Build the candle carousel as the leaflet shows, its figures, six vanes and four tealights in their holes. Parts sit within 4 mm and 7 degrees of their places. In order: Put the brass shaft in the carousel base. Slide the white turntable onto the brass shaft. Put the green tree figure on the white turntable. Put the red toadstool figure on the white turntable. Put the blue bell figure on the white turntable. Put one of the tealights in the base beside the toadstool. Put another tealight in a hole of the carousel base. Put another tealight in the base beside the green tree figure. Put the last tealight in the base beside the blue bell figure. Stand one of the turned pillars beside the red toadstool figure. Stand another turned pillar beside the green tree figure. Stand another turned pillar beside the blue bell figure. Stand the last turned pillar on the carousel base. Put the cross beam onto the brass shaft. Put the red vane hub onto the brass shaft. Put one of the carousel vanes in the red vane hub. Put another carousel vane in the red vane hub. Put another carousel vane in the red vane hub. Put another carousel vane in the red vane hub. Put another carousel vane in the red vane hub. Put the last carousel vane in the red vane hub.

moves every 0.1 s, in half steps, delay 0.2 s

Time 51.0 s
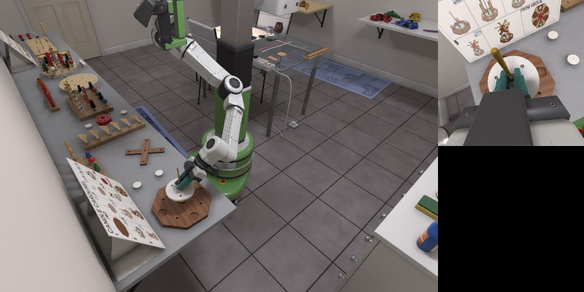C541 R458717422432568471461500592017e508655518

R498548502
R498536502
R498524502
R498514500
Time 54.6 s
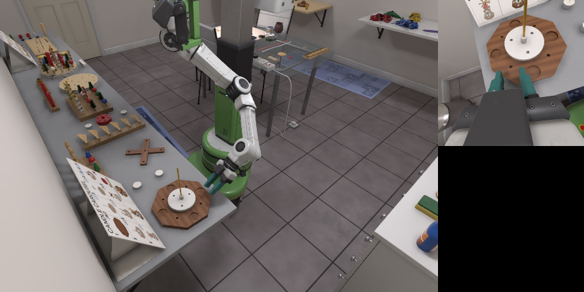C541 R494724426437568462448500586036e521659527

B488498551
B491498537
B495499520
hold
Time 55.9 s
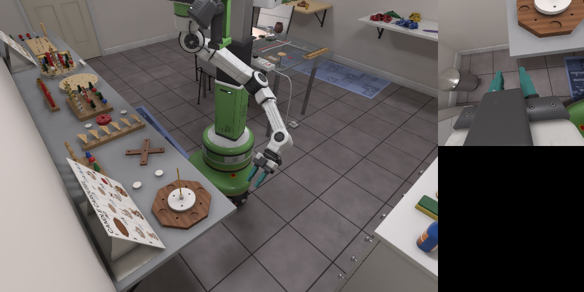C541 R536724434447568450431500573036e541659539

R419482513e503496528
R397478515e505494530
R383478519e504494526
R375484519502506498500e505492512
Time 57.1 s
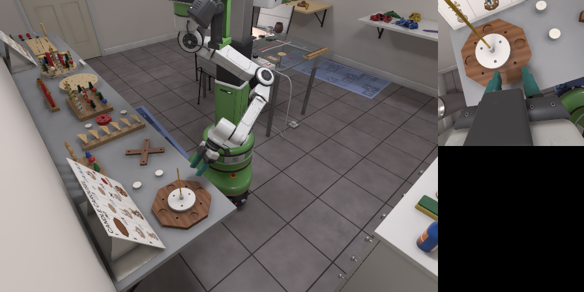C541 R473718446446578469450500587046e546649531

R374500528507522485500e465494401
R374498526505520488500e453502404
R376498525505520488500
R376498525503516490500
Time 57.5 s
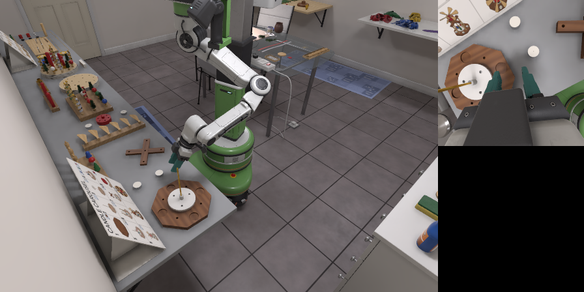C541 R447718452451586483468500595046e539648508

R376498525503514492500
R374498524501510494500
R373498520499506494500
R373500520500504496500
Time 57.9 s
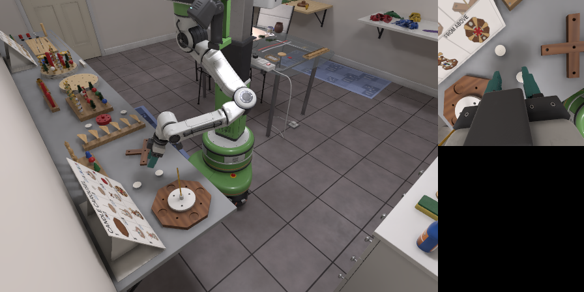C541 R418716458457590492481500598046e522653487

R373500520
R373502520e409514466
R375504519e407510470
R379506517e408508478
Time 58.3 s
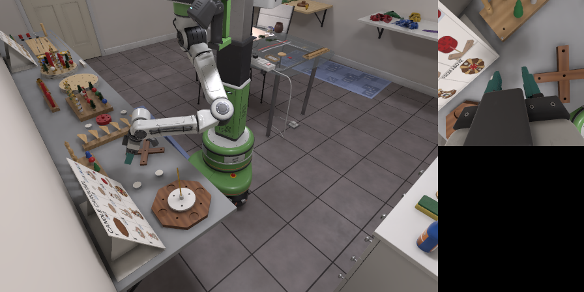C541 R392716463459591493483500599046e498658475

R385508515e414506486
R403512511e431504492
R422518507e452504498
R448520503e476504502
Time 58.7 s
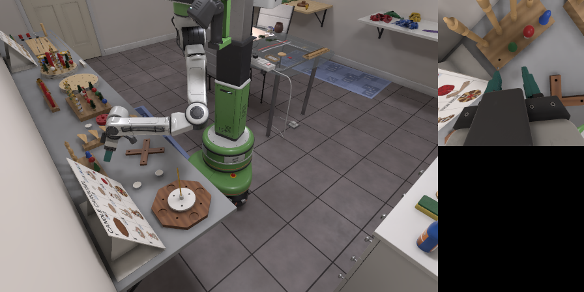C541 R367716467459591493483500599046e474660469

R468518499e496502502
R484514495
R492512497
hold
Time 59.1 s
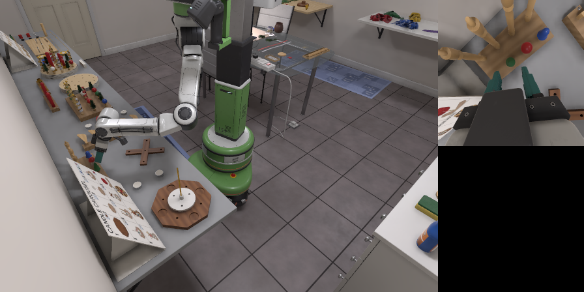C541 R358719468459591493483500599046e462661469

hold
R496504498
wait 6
R500506498
hold
hold
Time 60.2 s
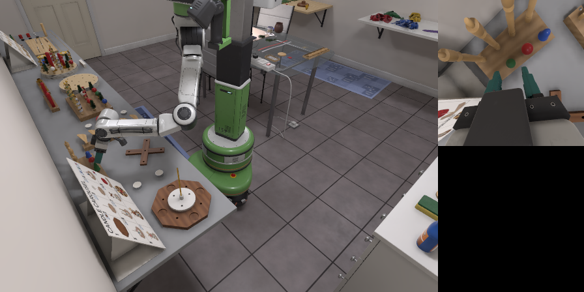C541 R358720468459591493483500599046e461661469

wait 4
R494512497
R491520495
R484532495
R478544496
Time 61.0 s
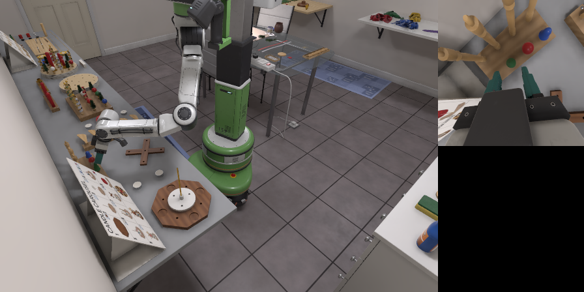C541 R358721468459591493483500599046e462662470

R474556496
R473560492
R475552494
R480540496500500500460
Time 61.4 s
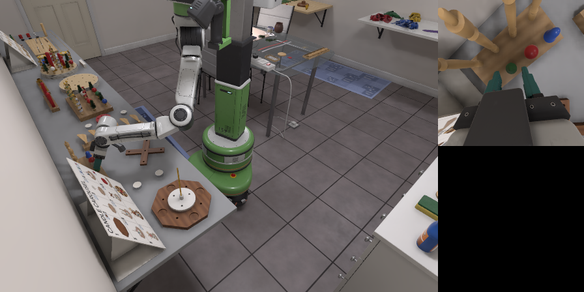C541 R354730467459591493483500599046e457664472

R488526495500500500460
R492516497500500500460
hold
R496506498
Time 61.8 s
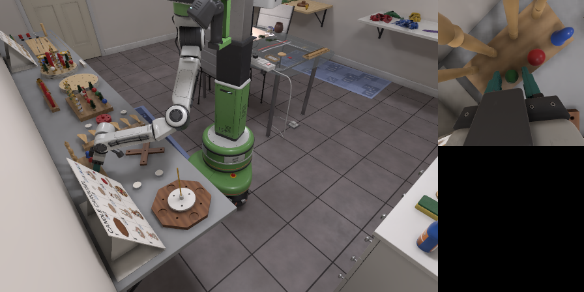C541 R351737466459591493483500599046e453667475

R496506498500500500462
hold
hold
hold
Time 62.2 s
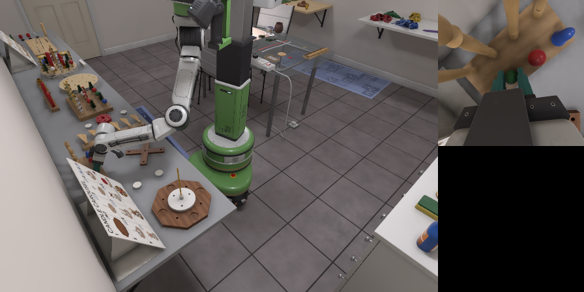C541 R350737466458591493483500599028e452667475

hold
R498502498
R498498498e523492490
R502490498
R510484497
R532478493
R551478489
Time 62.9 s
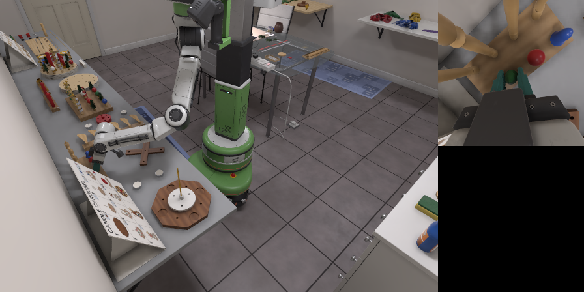C541 R351736466458591493483500599028e453666474

R577480487
R597482485e623494501
R613484482502496500500e635488508
R621486483502494498500
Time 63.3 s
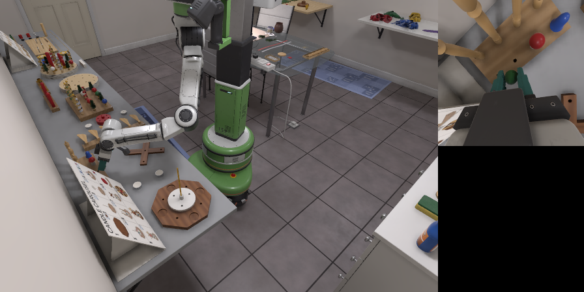C541 R362731464458591492483500599028e465665473

R625488483500494498500
R625490483500492498500
R625492483502490500500
R625494481502488500500e631464550
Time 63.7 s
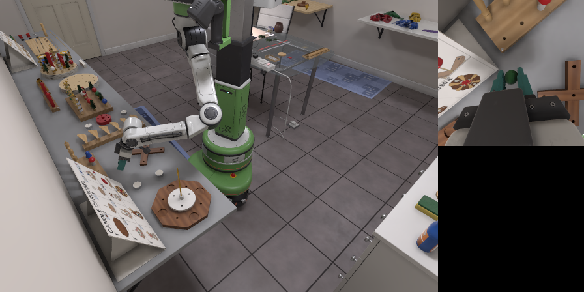C541 R387726461459591491479501598028e490663475

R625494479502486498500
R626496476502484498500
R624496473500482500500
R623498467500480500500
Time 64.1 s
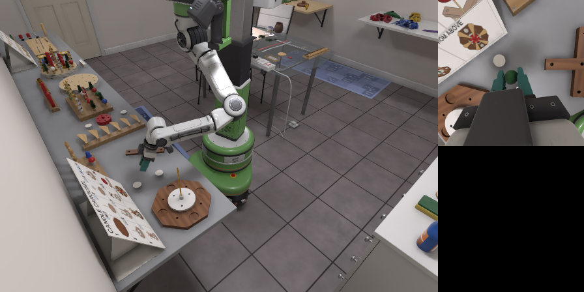C541 R411724457459591488472500596028e514658485

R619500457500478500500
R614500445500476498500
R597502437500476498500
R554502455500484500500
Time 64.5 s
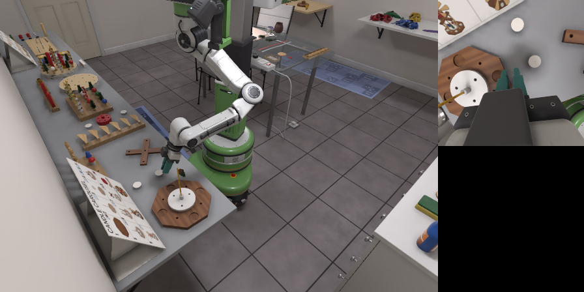C541 R441723450461590482457500590009e532651498

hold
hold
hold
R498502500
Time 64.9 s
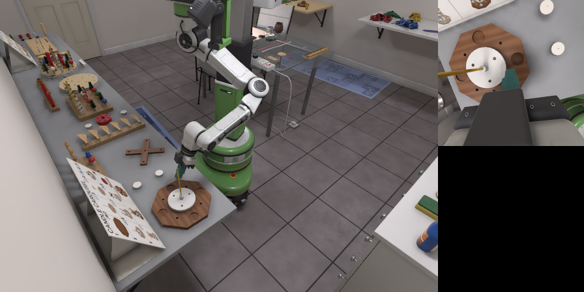C541 R455722441464591478447500585000e537648502

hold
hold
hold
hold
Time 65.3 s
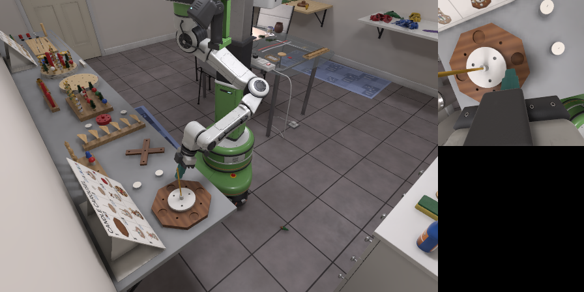C541 R455722441464591477447500585000e537648502

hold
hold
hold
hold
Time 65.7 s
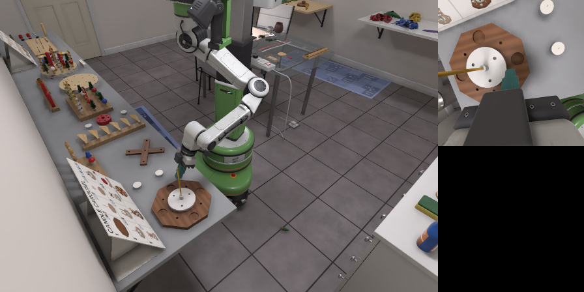C541 R455722441464591477447500585000e537648502

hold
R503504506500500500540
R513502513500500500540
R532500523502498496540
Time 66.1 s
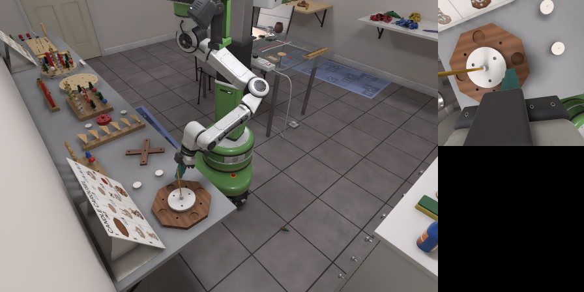C541 R455722441464591477447500585000e537648502

R549500536505498491540
R571498550511498485540
R586498560516496478540
R594498566521494470535
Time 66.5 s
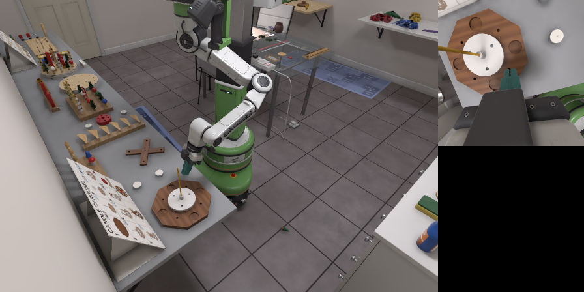C541 R464722447468592479446500584006e541646508

R597500568525492466500
R594500566525492466500e530434517
R590500566523494468500
R575498555518496474500
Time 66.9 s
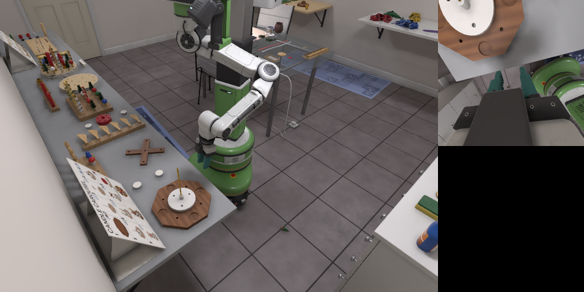C541 R484721461489599492442500581042e548635513

R558500545512496483500
R537502529507498491500
R520502518
R507502507502500498500
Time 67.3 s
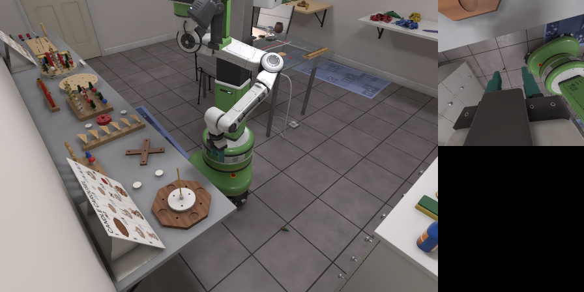C541 R499720472504600503439500579046e551626516

hold
hold
hold
hold
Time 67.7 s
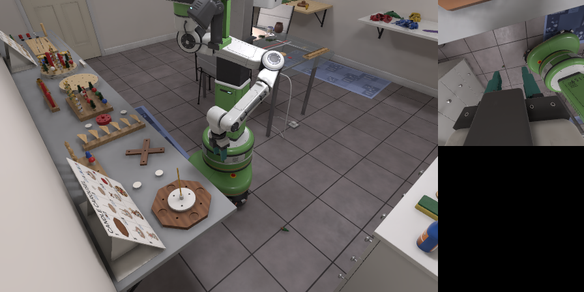C541 R502720474505600504439500579046e552625518

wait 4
R494502501
hold
hold
hold
B500501502
B500504508
B501508517
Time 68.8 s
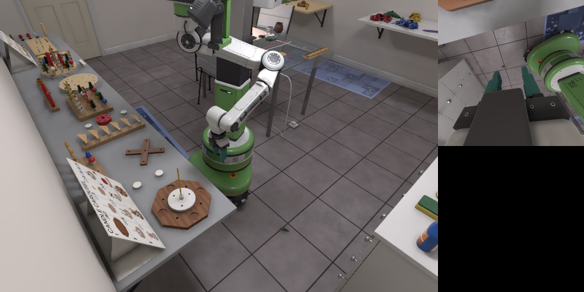C541 R501720474505600504439500579046e552625518

B501513526
B501517535
B501521543
B502524551
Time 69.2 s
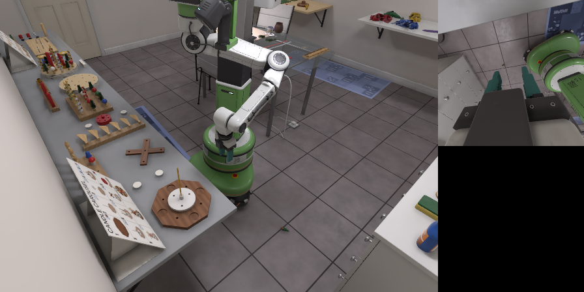C541 R511720472505600504435500576046e560625518

B502527558
B501531565
B501534570
B501536574
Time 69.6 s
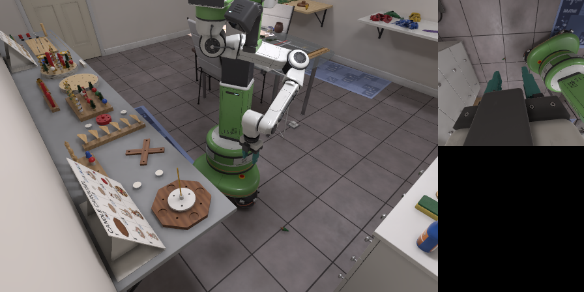C541 R541720468505600505424500566046e583625522

R496502498 B501537577
B501538579
B501538580
B502537579
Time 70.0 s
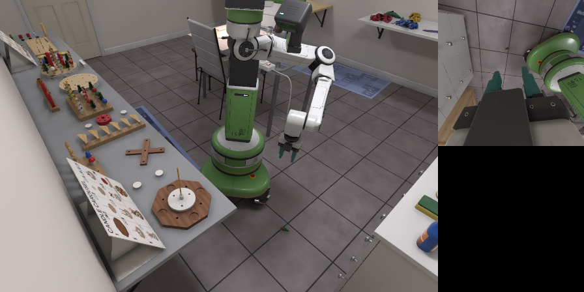C541 R587720472503600506412500547046e615625533

B500540581
B501538578
B502535574
B501533569
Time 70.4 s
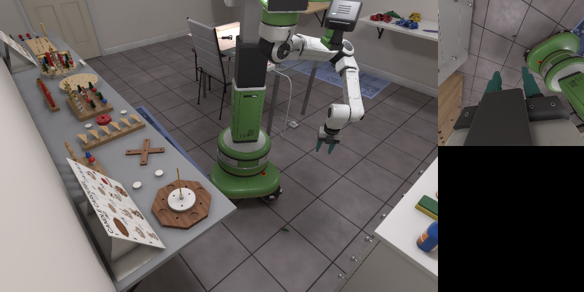C541 R634720487502600507403500524046e646624556

B501531564
B502528558
B502525551
B501521544
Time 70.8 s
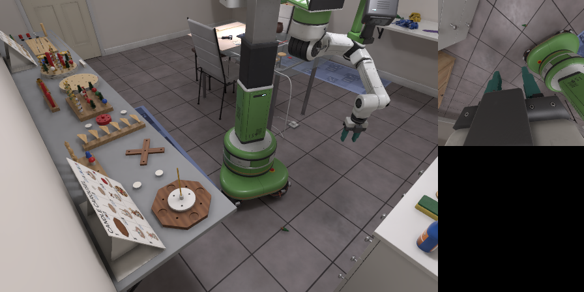C541 R670720509500600507400500503046e668624579

B501517536
B501513526
B501508517
B500504508
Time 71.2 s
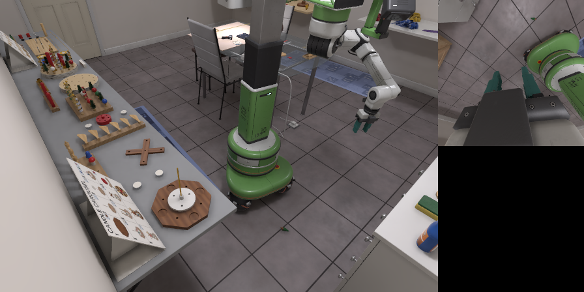C541 R691720527499600507401500489046e679624596

hold
hold
hold
B500500500
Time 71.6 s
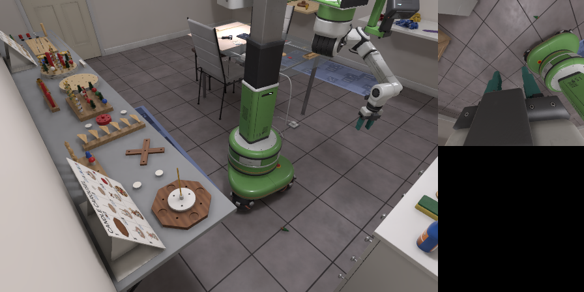C541 R696720532499600507401500486046e681624600

R500502500
R500508500e500508500
R500514500e500516500
R500520500e500522500
R500526500e500528500
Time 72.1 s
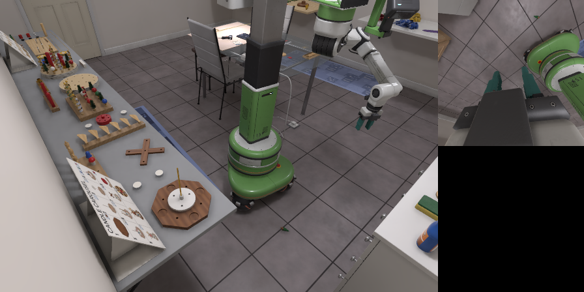C541 R696721532499600507401500486046e681625600

R500534500e500534500
R500540500e500540500
R500544500e500544500
R498550500e500550500
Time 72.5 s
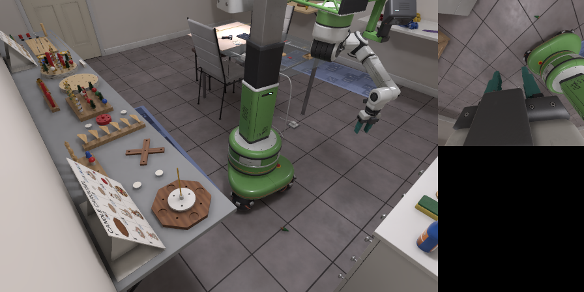C541 R696727532499600507401500486046e681631600

R498554500e500552498
R500550500e500548498
R500540500e500540500
R500538500e500538500
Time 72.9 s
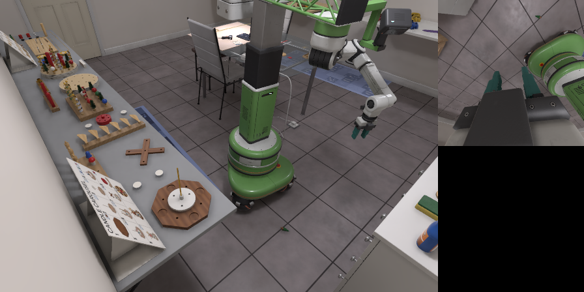C541 R696738532499600507401500486046e681641600

R500540500e500540500
R500538500e500540500
R500540500e500540500
R500538500e500540500
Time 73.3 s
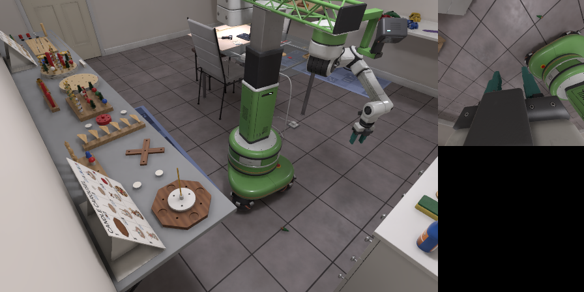C541 R696747532499600507401500486046e681650600

R500542500e500542500
R498540500e500542500
R498540500e500540500
R500538500e500540500
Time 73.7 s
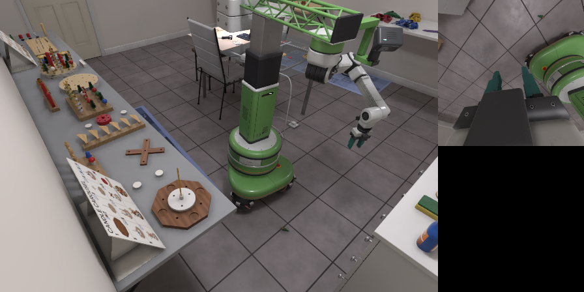C541 R696755532499600507401500486046e681658600

R500540500e500540500
R500540500e500540500
R500540500e500540500
R500540500e500540500
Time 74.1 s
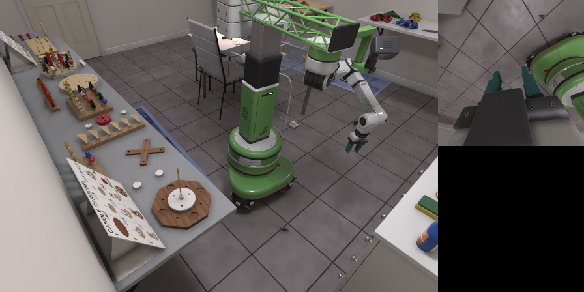C541 R696764532499600507401500486046e681667600

R500540500e500540500
R500540500e500540500
R500536500e500538500
R500536500e500538500
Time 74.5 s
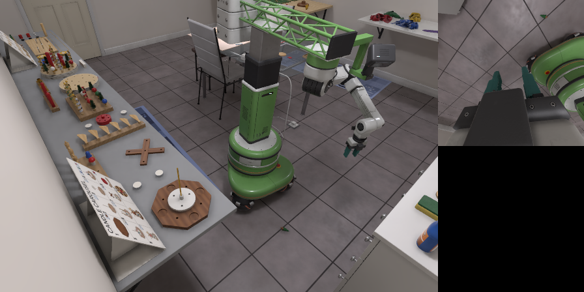C541 R696773532499600507401500486046e681676600

R500536500e500538500
R500540500e500540500
R500538500e500540500
R500542500e500542500
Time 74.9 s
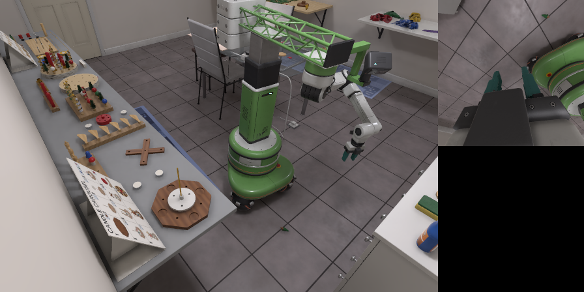C541 R696781532499600507401500486046e681684600

R500540500e500540500
R500538500e500538500
R500536500e500536500
R498536500e500536500
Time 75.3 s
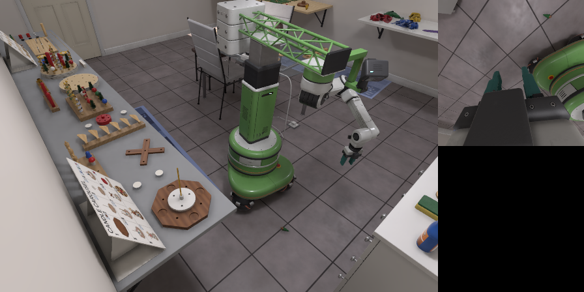C541 R696789532499600507401500486046e681692600

R498534500e500536500
R500536500e500538500
R500538500e500538500
R500538500e500538500
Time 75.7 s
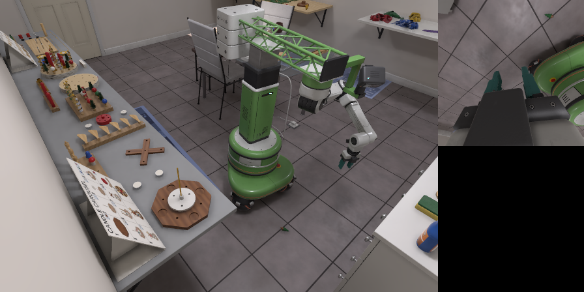C541 R696797532499600507401500486046e681700600

R500538500e500540500
R500542500e500542500
R500540500e500540500
R500536500e500538500
